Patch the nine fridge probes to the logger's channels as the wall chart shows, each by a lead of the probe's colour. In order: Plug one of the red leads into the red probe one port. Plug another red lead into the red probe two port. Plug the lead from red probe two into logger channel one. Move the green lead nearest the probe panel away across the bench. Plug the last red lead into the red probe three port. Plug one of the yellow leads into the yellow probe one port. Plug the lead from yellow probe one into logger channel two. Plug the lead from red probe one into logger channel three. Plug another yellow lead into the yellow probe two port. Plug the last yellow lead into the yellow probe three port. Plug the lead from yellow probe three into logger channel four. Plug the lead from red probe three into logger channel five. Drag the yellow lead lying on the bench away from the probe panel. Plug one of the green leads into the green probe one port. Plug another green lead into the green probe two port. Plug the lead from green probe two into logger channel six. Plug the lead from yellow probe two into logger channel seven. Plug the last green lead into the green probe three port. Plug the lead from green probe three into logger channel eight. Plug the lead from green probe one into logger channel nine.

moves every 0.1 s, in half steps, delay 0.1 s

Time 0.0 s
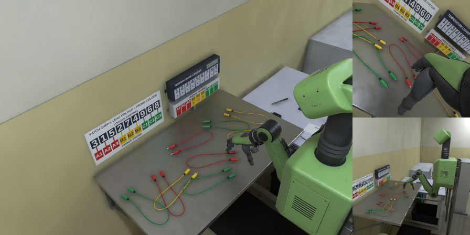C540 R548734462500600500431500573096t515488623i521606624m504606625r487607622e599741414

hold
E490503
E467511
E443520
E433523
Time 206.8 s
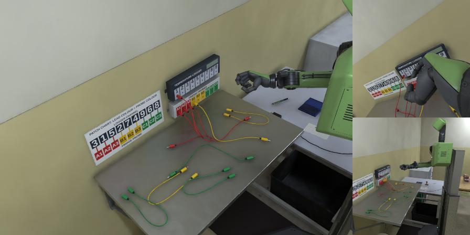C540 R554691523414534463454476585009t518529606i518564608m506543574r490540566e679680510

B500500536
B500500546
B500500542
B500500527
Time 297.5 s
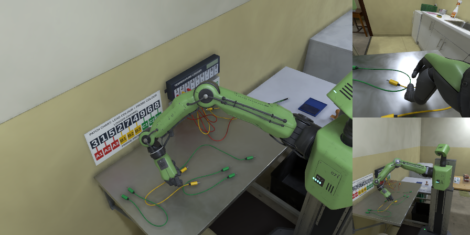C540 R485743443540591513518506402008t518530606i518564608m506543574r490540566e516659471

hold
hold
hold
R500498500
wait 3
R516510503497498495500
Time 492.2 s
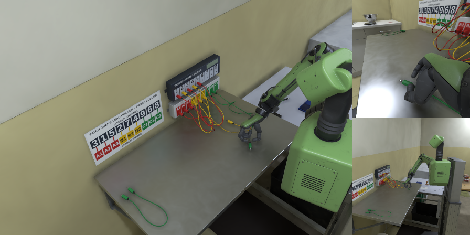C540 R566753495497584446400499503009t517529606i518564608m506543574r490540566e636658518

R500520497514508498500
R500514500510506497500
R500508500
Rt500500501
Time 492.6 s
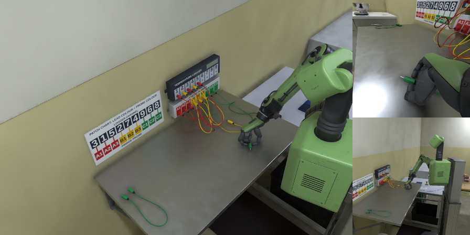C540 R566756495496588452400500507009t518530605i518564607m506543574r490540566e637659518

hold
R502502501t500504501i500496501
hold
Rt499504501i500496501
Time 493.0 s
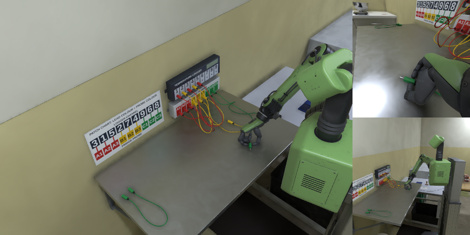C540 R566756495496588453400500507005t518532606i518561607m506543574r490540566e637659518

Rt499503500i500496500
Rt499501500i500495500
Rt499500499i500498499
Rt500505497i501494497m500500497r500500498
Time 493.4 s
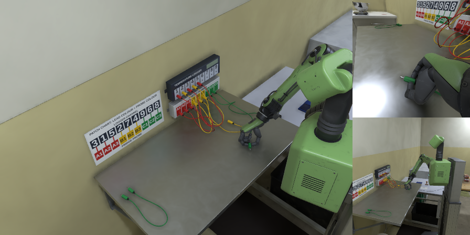C540 R565756495496588453400500507003t518533606i518559607m506543574r490540566e637659518

Rt500510495i502490495r500500497
Rm500500497r500500497
Rm500500497r500500497
Rt501510496m500500497r500500497
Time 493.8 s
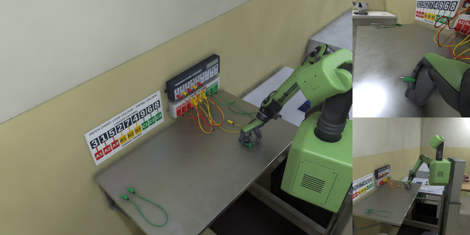C540 R566756495496588453400500507001t518534605i519558607m506543570r490540562e637659518

Rm500500497r500500497
Rm500500497r500500497
R502496501497500500500t501515492i503485492m500500497r500501497
R502488501493496503500t502521487i504480487m500500497
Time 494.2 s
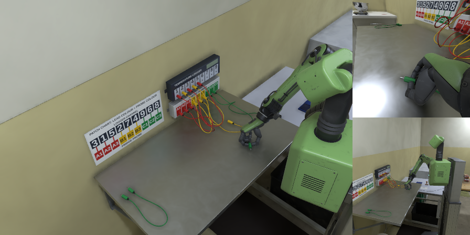C540 R566756495496588452400500507001t518535605i518558607m506543566r490540558e637659518

R500480500488492503500t502520488i504481487r500501498
R498472499483488503500t502517491i504484490m500501498r500501498
R494456501479488505500t501513494i502488493m500501498r500501498
R488438503476488510500t501511495i502489495r500501499
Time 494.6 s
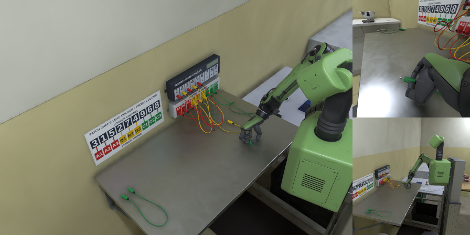C540 R565750494498582442400497500001t518535606i519557607m506544563r490542556e636657518

R470432511482498519500m500501499r500502499
R449440520497520528500t502514493i500487493
R434450524506536533500t503516491i503485491
R428454525510544534500t503518489i502483489r500500501
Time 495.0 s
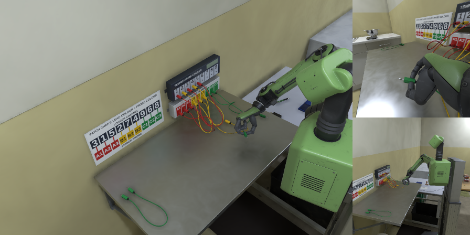C540 R555737498478577440403480511001t516535606i522557608m506545562r490544555e644661515

R428454525508546533500t504521487i501482487
R430448526506548533500t505523485i503480485
R431440527503548534500t505524484i504479484
R437432526501548533500t505523484
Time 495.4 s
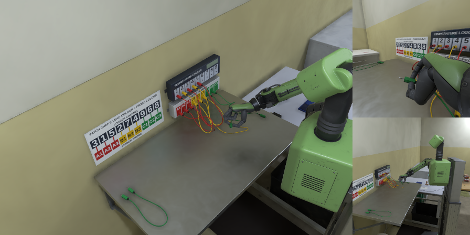C540 R539726504443570456418458539001t517535606i519557608m506545562r490544556e654678510

R441426524497548532500
R448420522492548531500
R454414516489546532500
R462408512484544533500
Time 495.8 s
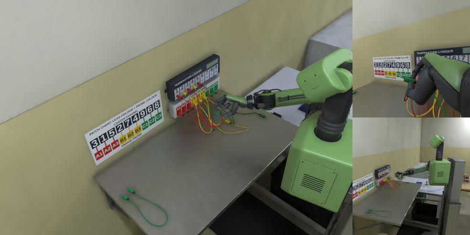C540 R527708510418553477446445564001t518535606i519557608m506545562r490544556e653698503

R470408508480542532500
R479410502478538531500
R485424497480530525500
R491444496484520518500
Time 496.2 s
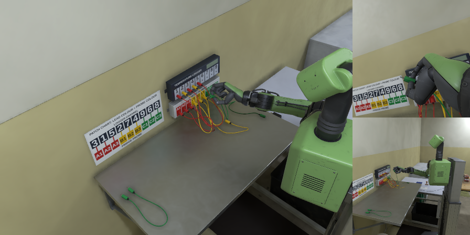C540 R522689511405532494478449583001t518535606i519557608m506545562r490544556e640719497

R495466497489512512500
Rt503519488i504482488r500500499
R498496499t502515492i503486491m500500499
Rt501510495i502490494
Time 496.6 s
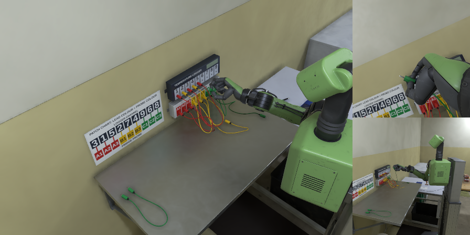C540 R521685511404527498485452586001t518535606i518557608m506545562r490544555e634724494

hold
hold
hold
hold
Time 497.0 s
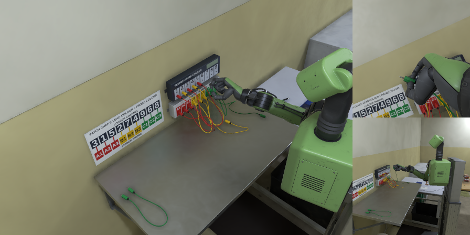C540 R521685511404527498485452586001t518535606i519557608m506545561r490544555e634724494

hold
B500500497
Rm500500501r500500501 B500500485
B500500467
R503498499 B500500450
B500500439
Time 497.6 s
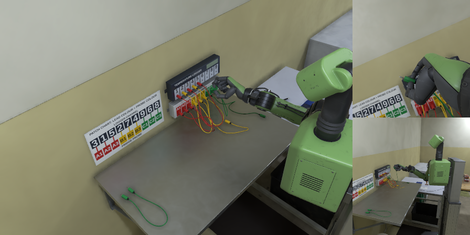C540 R528685516404527504490452587001t518535606i519557608m506545562r490544556e642724491

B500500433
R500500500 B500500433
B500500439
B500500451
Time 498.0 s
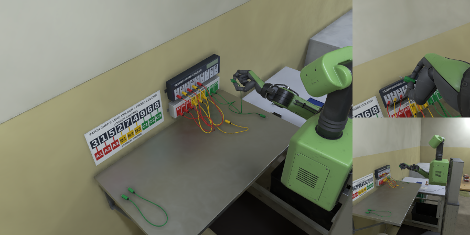C540 R554685528406527522507452587001t518535606i519557608m506545562r490544556e661723482

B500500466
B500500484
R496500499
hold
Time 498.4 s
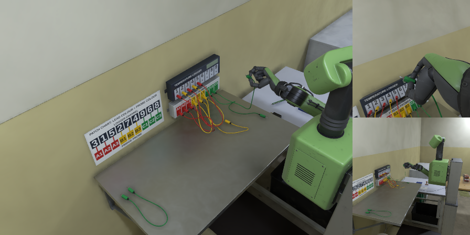C540 R566685531408527530514452586001t518535606i519557608m506545562r490544556e666723478

hold
hold
hold
hold
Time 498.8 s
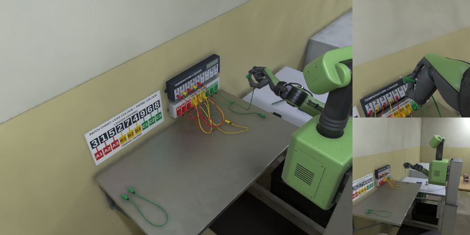C540 R565685531408527530514452586001t518535606i519557608m506545562r490544556e666724478

hold
R502496513495508503500
R505494526486518506500
R502494536476528512500
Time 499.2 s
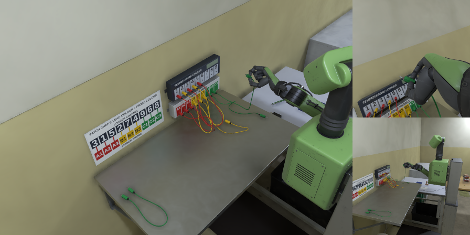C540 R566684534410526534520456587001t518535606i519557608m506545562r490544556e662726478

R495496538465532513500
R483500530457530512500t501512494i502488493
R471504521451524511500t502515492i503486491
R456508508446514507500t502517490i502484489
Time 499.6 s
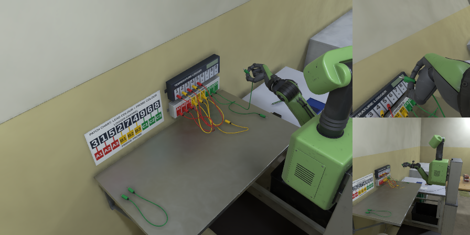C540 R563684541415530544541485590001t518535606i521557608m506545562r490544556e633735480

R446516501445508503500t503519488i502482487
R435524502442502498500t504521487i504481486
R431536509442500493500t504523485i505479484
R431550523443500487500
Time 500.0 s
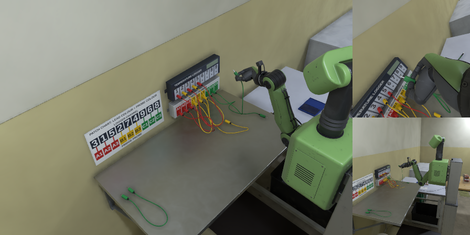C540 R550690541417546531544522587001t519535606i518557607m506545562r490544556e603730484

R437564538444502484500
R443570544445504480500
R447570547448506478500
R451556546454506480500
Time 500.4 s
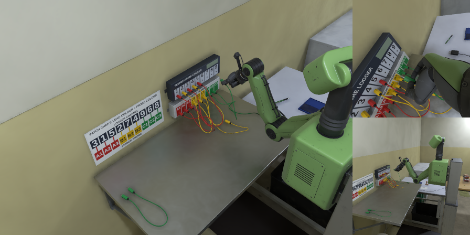C540 R537705549425565510551548572001t519536606i518557607m506545562r490544556e590719488

R456540543461506482500
R467522534471504485500
R475508528480504490500
R483500522487504494500
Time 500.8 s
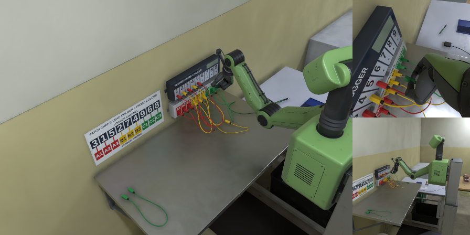C540 R529711555433574496559557558001t519536606i518557607m506545562r490544556e582706494

R489500517493502496500
R495500511496502499500t502521487i505480486
Rt502517491i504483489m500500499r500500499
Rt501512494i503487492
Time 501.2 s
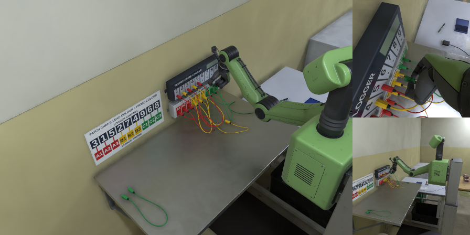C540 R527711557434575494560558554001t519535606i518557608m506545562r490544556e580701496

Rt501510495i502489494
hold
Rm500500501
hold
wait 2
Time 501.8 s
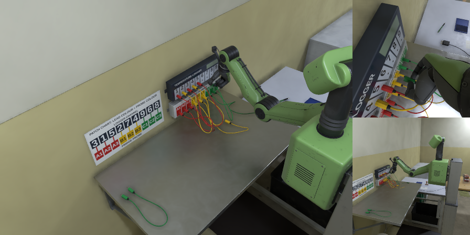C540 R527711558434575494560558555001t519535606i518557608m506545562r490544555e580701496

R494500507502498501500
R488502513502496501500
R485500516502496501500
R485500516
R485500514504498501500
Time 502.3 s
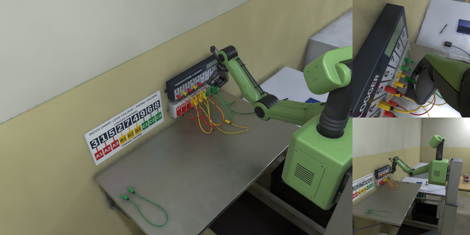C540 R525711560434574494559558557001t519535606i518557608m506545562r490544555e579698497

R486500513504496501500
R488498511
R493498508
R496500507
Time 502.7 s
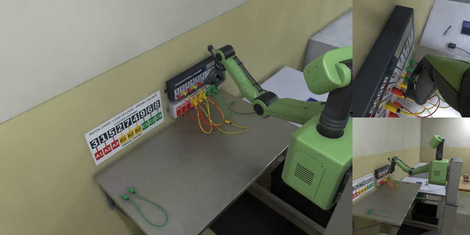C540 R522711563433574493557557559001t519535606i518557608m506545562r490544555e578696497

R496500505
R497500503
R497500503
hold
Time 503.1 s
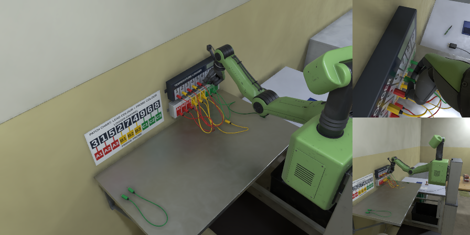C540 R521711564433574493557557559001t518535606i518557608m506545562r490544555e578694498

hold
Rt501512494i503488492r500500501
Rt501514493i503486491
R498500501t501513493i503487491
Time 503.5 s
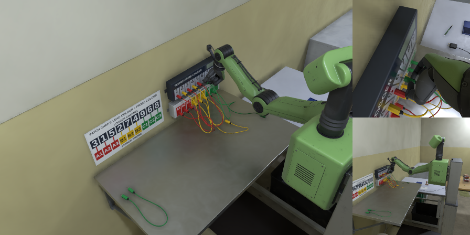C540 R521711564433574493557557559001t518535606i518557608m506545562r490544556e578694498

R494498505500500500500t501512494i503488492
R489494509t501514493i503486491
R486496511t502516491i504484489
R484496512t503518489i504482487
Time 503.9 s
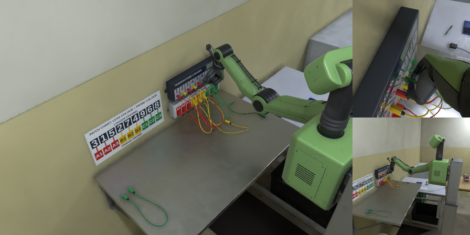C540 R520711565433574493557558558001t517535606i518557608m506545562r490544556e578692498

R486496511501500502500t504520487i505480485
R485496510t504522486i505478483
R484496512
R483496514
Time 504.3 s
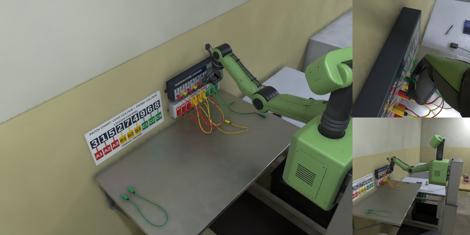C540 R519711566432573493557558558001t517536605i518558608m506545562r490544556e577690499

R487496509500500500500
R490496507i505478484
hold
hold
R495498503
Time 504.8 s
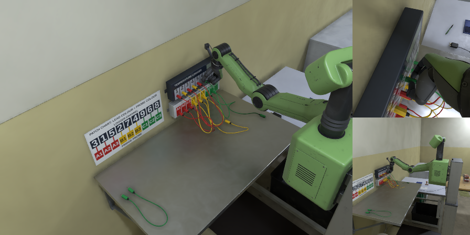C540 R519711566433574493558558557001t516536605i518558608m506545562r490544556e577689499

R502500499
R503500497
R503500497t503517490i504483489
R505500497t500506497i501493497
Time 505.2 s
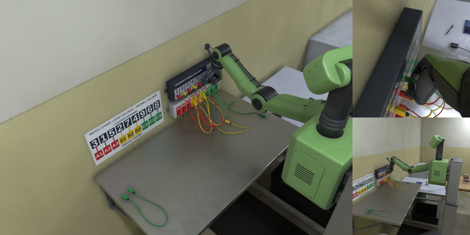C540 R519711566433574494558558558001t517536606i518558608m506545562r490544556e577691499

Rt499499500i500501500
R502500499500500500500t499498500i500502500
Rt499497501i499503500
Rt499496501i499504500
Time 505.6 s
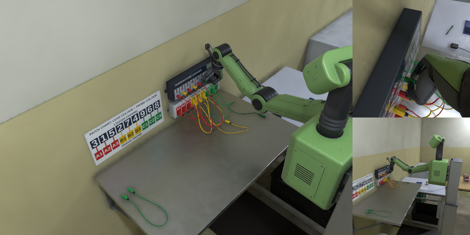C540 R520711566433574494558558558004t517533606i518560608m506545562r490544556e577691499

Rt500496499i500505499m500499505r500498504
Rt501497499i500503499m500498507r500497506
R499500498t501500500m500499508r500497507
R497500497m500500506r500499505
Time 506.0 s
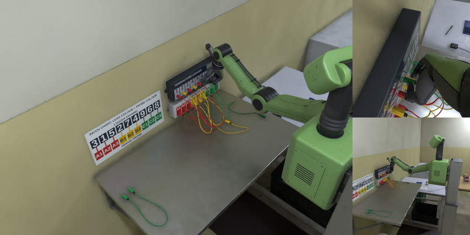C540 R520711566433574494558558558010t517529606i518564608m506543568r490541561e578692499

Rt500501500m500500505r500500504
hold
hold
R513488500501500498500
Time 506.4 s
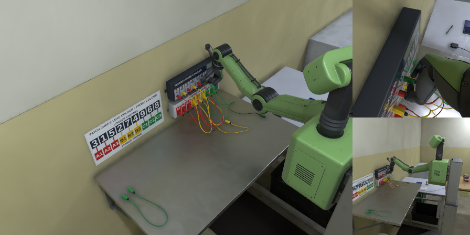C540 R520711566433574494558558558009t517530606i518564608m506543574r490541565e577692498

R526476497502500499500
R535474494506500500500
R537480488508502500500
R552490486510504501500
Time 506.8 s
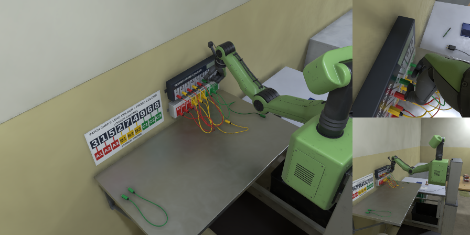C540 R525707565433574496558556560009t517530606i518564608m506543574r490541566e580696499

R571504485513508500500
R592528494511514497500
R601546503510518495500
R607554506509520492500
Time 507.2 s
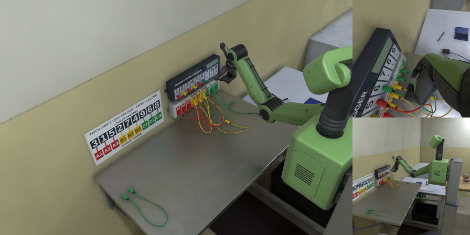C540 R541710563434574508563550559009t517530606i518564608m506543574r490541566e592710497

R607554506507522490500
R608550503508520488500
R611548497510520486500
R614544494511518484500
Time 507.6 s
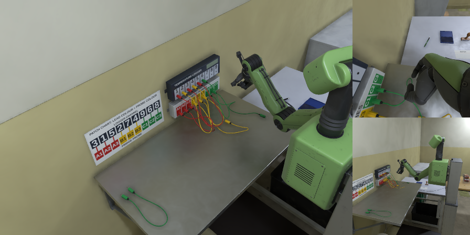C540 R564721565441578522575541552009t517530606i518564608m506543574r490541566e610722494

R614540490511516483500
R613534483514516481500
R616528476514514479500
R616520467515512477500
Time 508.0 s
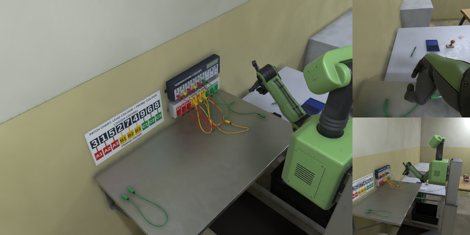C540 R588729562455581536585527546009t517530606i518564608m506543574r490541566e632728489

R612514460518508476500
R608504451519502472500
R602496438520496468500
R584488427518488468500
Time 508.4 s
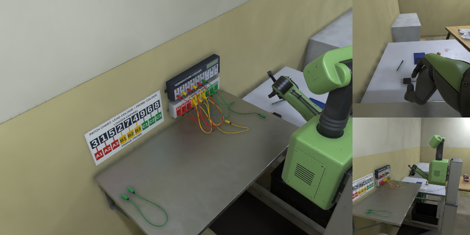C540 R612731554472583549589504545009t517530606i518564608m506543574r490541566e661725481

R565486421515482469500
R539486432511480476500
R517490449505484483500
R504496472501490490500
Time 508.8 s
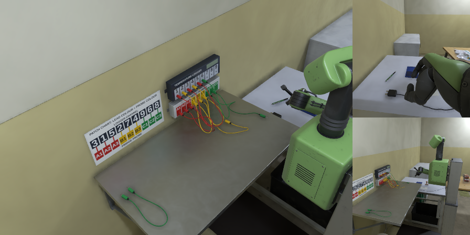C540 R625728539481581555582482555009t517530606i518564608m506543574r490541566e682709476

hold
hold
hold
hold
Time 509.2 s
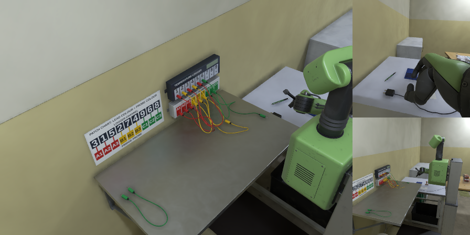C540 R625728537482582554580480557009t517530606i518564608m506543574r490541566e683708476

B500500507
B500500521
B500500538
R497500501500500500500 B500500552
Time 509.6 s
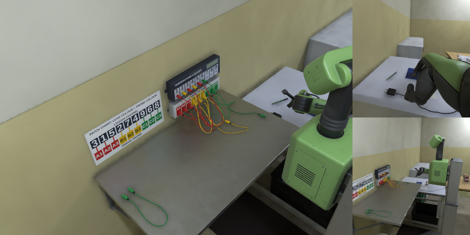C540 R620728538480582553577480560009t517530606i518564608m506543574r490541566e678708481

R496500501 B500500562
B500500570
B500500574
B500500575
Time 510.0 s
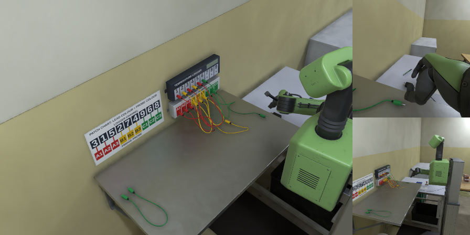C540 R592728538470582549565480573009t517530606i518564608m506543574r490541566e659709494

B500500571
B500500564
B500500553
B500500541
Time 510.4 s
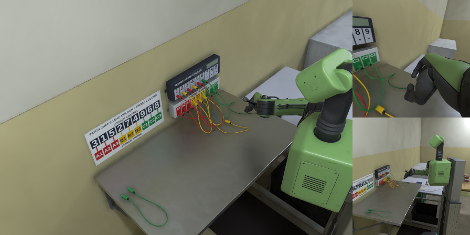C540 R563728534461582542549480585009t517530606i518564608m506543574r490541566e639709503

R501500499 B500500527
hold
R503500500
hold
